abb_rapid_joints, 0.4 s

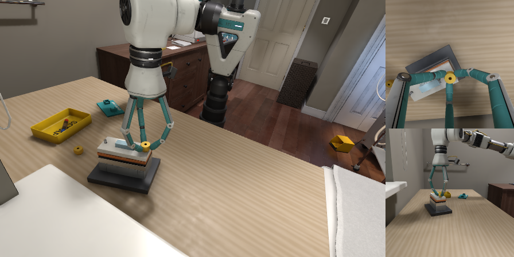R joints 112 14 -109 73 109 -81 10, 710 -34 893, 0 0 -100, 69 72 0, 18, tips 0 -14 199, 14 8 199, -14 7 199. Torso joints 256. Base. Camera 1042 172 1214, -80 -22 -55, -35 93 14
MoveAbsJ [112.5,13.9,-108.6,73.4,108.6,-80.9,9.5], vmax, fine, tool0;
g_MoveTo 18.4;
Set_thumb [0.0,-14.5,198.8];
Set_index [13.8,8.3,198.7];
Set_middle [-14.4,7.4,198.9];
Set_torso [256.0];
Set_base [0.0,0.0,0.0];

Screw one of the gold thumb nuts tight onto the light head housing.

MoveAbsJ [115.6,12.2,-114.5,72.8,113.6,-77.0,67.0], vmax, fine, tool0;
g_MoveTo 3.7;
Set_thumb [0.0,3.7,192.1];
Set_index [-9.7,-2.9,188.9];
Set_middle [9.7,-6.0,188.9];
Set_torso [257.3];
